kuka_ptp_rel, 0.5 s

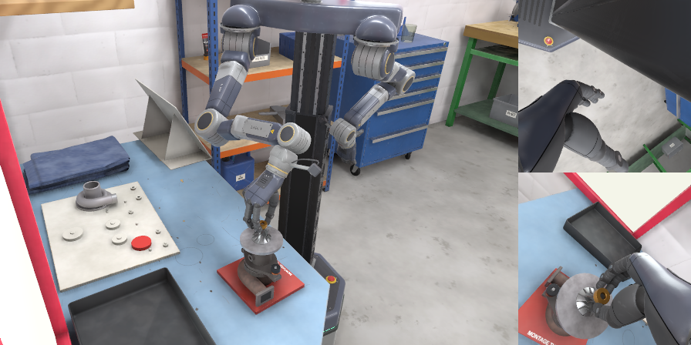R joints -5 51 -62 73 6 -100 89, 529 22 202, 1 1 -100, 86 -51 1, 18, tips 14 30 124, 24 63 125, 6 63 124, -10 43 56, -22 42 51. L joints -17 -62 -17 120 0 -103 0, -147 185 149, -91 39 -14, -2 29 96, 96, tips 15 12 123, 21 -106 124, 4 -106 125, -13 -107 122, -28 -104 102. Torso joints 675. Base. Camera 1377 268 869, -83 -25 -50, -31 95 3

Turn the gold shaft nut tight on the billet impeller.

R: PTP_REL {A1 5.78, A2 -1.71, A3 -2.85, A4 5.59, A5 1.30, A6 6.58, A7 -11.04}
R: GRIP(23.1)
R: SET_thumb({thumb_x -3.4, thumb_y -11.3, thumb_z 2.3})
R: SET_index({index_x 1.0, index_y 7.0, index_z 1.3})
R: SET_middle({middle_x -0.1, middle_y 5.6, middle_z 1.5})
L: PTP_REL {A1 0.03, A2 -0.01, A3 -0.12, A4 0.00, A5 -0.08, A6 0.00, A7 0.09}
